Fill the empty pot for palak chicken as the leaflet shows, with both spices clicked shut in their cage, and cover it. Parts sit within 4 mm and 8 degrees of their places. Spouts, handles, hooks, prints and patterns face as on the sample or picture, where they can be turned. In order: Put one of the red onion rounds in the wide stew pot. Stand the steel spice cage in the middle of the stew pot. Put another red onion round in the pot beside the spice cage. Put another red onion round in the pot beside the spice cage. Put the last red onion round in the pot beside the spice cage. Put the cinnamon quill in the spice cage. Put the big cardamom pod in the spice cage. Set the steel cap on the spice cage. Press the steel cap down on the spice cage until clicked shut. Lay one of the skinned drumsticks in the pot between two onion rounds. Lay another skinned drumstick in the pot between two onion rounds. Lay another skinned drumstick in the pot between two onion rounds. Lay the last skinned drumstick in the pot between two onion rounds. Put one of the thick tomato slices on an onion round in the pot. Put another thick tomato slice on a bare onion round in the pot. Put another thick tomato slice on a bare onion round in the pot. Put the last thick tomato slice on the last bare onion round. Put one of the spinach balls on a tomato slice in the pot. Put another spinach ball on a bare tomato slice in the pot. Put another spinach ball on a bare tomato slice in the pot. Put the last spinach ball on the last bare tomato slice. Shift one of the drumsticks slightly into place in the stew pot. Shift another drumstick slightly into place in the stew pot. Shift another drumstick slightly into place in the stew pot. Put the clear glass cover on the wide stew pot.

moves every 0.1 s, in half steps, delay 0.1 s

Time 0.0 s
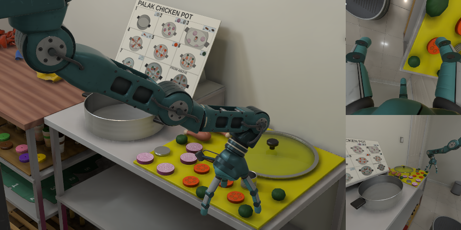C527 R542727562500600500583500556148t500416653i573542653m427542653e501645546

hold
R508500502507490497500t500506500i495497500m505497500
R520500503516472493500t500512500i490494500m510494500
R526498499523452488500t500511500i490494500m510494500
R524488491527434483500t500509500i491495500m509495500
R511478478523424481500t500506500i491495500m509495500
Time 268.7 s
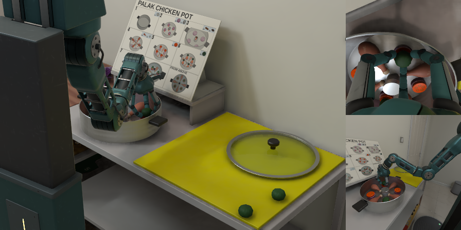C527 R479733712515599503498503400038t500473652i524514652m477513653e452698632

Rt500498500i502501500m498501500
hold
hold
hold
hold
R498484499
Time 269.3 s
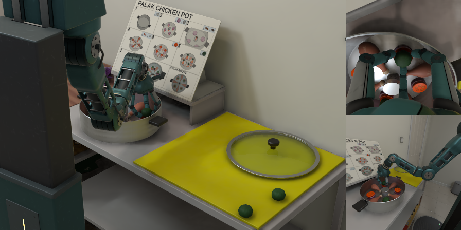C527 R479733712515599503498503400042t500471652i526515652m475514653e452698632

R497464498498498499500
R500442488498496499500t500499500m498501500
R505428473499494502500t500497500i502501500m497502500
R519436449498494503500t500496500i503502500m496502500
R536454426
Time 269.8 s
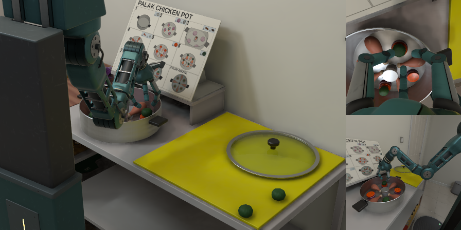C527 R479722709515599503501503400044t500469652i526515652m474515653e453697634

R544476412499502502500
R549492408500508504500
R550498406500512504500
R550498406501514503500
R550498406501520503500
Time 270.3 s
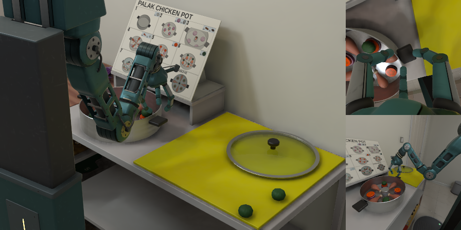C527 R492715683512599503496503400050t500466652i529517652m471517653e458701623

R549498408501526503500
R551498409501528503500
R551498409501528503500
R549498408501530503500
R548498410501532503500
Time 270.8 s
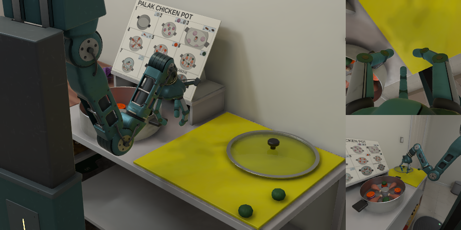C527 R505714660510599502474505404050t500466652i529517652m471517653e460705610

R549500408501532503500
R549500408501532503500
R549500408501534503500
R551500409501534503500
R551500409500532504500
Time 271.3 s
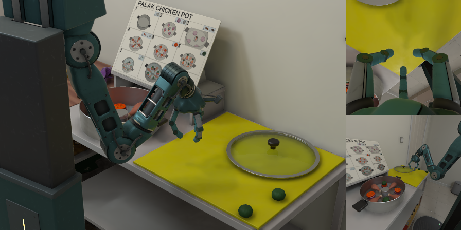C527 R519714632507600502443505418050t500466652i529517652m471517653e463706601

R548498410500532504500
R549498408499532502500
R549500408499532502500
R551500409499532502500
R551500409499532502500
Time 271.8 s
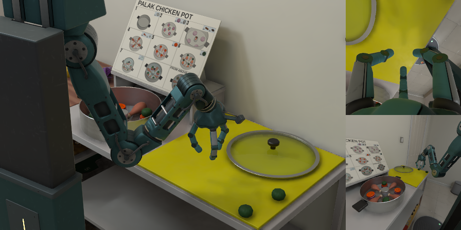C527 R533714606504600501420503440050t500466652i529517652m471517653e469704593

R549500408499532502500
R548504410499532502500
R548510410500532500500
R548516410499530502500
R546528416499528502500
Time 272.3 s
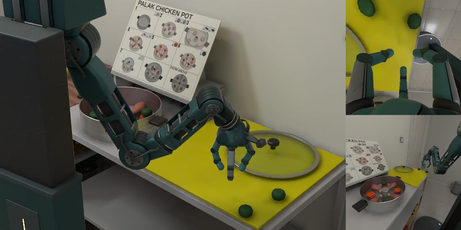C527 R547716581502600501406502467050t500466652i529517652m471517653e478700585

R540538426499526502500
R528540447498520499500
R516534470498512499500
R507520488
R503504499498502499500
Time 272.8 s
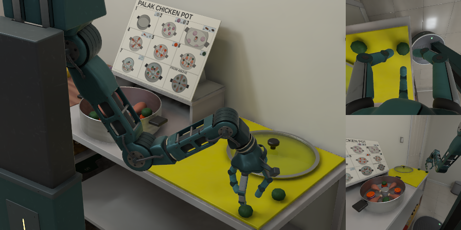C527 R555725565500600500401500485050t500466652i529517652m471517653e481698579

hold
R499500502
hold
hold
R500520500
R500540500
